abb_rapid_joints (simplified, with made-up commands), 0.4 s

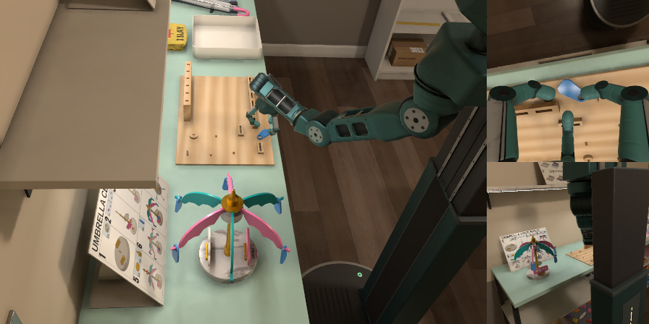R joints 50 41 56 -39 -88 -102, 365 -452 39, 1 -1 -100, 64 77 0, 42, tips 0 -29 136, 26 15 137, -26 15 137. Torso joints 693. Base. Camera 612 806 1183, -10 -68 -72, -100 6 7
MoveAbsJ [50.3,41.1,55.8,-39.1,-88.3,-102.1], v10, fine, tool0;
g_MoveTo 42.4;
Set_thumb [0.0,-29.2,136.5];
Set_index [25.6,14.8,136.7];
Set_middle [-25.7,14.8,137.0];
Set_torso [692.5];
Set_base [0.0,0.0,0.0];

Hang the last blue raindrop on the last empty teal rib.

MoveAbsJ [50.4,41.5,49.1,-39.3,-83.1,-98.7], v80, fine, tool0;
g_MoveTo 42.6;
Set_thumb [0.0,-29.3,136.5];
Set_index [25.6,15.2,136.6];
Set_middle [-25.7,15.2,136.9];
Set_base [0.2,0.0,0.0];
